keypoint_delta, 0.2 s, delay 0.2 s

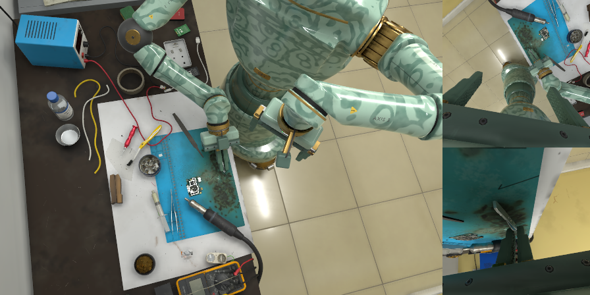R 130 1106 276, 19 64 -75, 97 2 26, 5. L 203 726 242, 0 100 0, -85 0 53, 110. Camera 1129, 11 95 29, 99 -11 0

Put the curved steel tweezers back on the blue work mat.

R500507500504501501496501499 L500500500
